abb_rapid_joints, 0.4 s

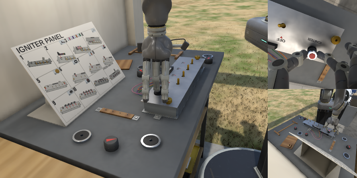R joints -11 29 1 120 -7 35 -80, 511 103 86, 1 3 -100, 14 99 3, 21, tips 0 -24 175, 30 95 176, 0 21 177, -30 96 176. Torso joints 827. Base. Camera 538 795 428, 8 -89 -46, -100 -5 -8
MoveAbsJ [-11.1,29.3,1.1,120.0,-7.2,34.6,-80.3], vmax, fine, tool0;
g_MoveTo 21.3;
Set_thumb [0.0,-24.0,175.0];
Set_index [30.3,94.8,176.3];
Set_middle [0.0,20.6,177.0];
Set_ring [-30.3,96.0,176.1];
Set_torso [827.1];
Set_base [0.0,0.0,0.0];

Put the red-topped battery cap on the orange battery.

MoveAbsJ [-23.8,29.7,-12.6,120.7,4.6,33.8,-36.3], vmax, fine, tool0;
g_MoveTo 6.7;
Set_thumb [0.0,-11.4,170.4];
Set_index [30.3,94.7,176.4];
Set_middle [0.0,2.6,171.0];
Set_ring [-30.3,95.7,176.3];
